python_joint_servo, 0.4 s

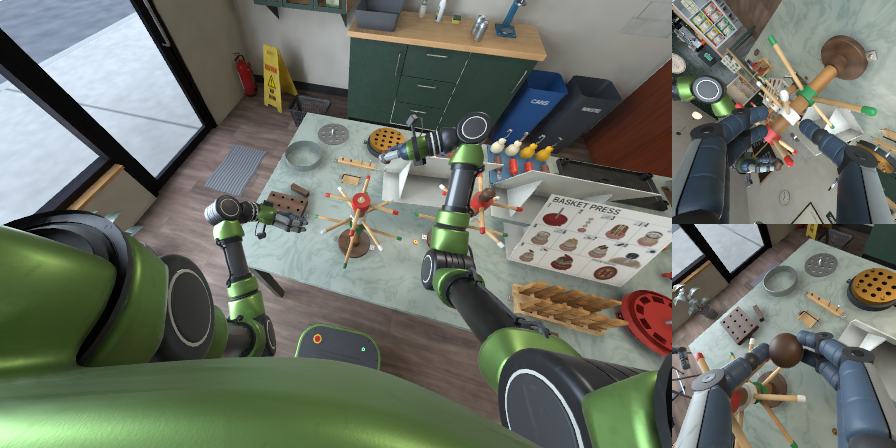R joints -1 34 94 72 -111 71, 666 -38 395, 44 57 -70, 70 -70 -13, 27, tips 0 -22 144, 12 22 146, -12 23 146. L joints 30 -5 120 45 -95 -130, 445 199 259, 11 -93 -35, 70 32 -63, 34, tips 0 26 145, 12 -25 147, -12 -25 147. Torso joints 729. Base. Camera 101 14 898, 49 10 -87, 20 -98 0
right.servo_j([-0.009, 0.593, 1.642, 1.258, -1.940, 1.232])
right.gripper.move(0.027)
right.move_thumb(0.000, -0.022, 0.144)
right.move_index(0.012, 0.022, 0.146)
right.move_middle(-0.012, 0.023, 0.146)
left.servo_j([0.517, -0.092, 2.094, 0.789, -1.657, -2.271])
left.gripper.move(0.034)
left.move_thumb(0.000, 0.026, 0.145)
left.move_index(0.012, -0.025, 0.147)
left.move_middle(-0.012, -0.025, 0.147)
torso.move(0.729)
base.move(0.000, 0.000, 0.000)

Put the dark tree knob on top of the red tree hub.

right.servo_j([-0.137, 0.335, 2.061, 1.207, -1.935, 1.259])
right.gripper.move(0.013)
right.move_thumb(0.000, 0.004, 0.133)
right.move_index(0.012, 0.000, 0.138)
right.move_middle(-0.012, -0.001, 0.138)
left.servo_j([0.516, -0.091, 2.093, 0.789, -1.656, -2.270])
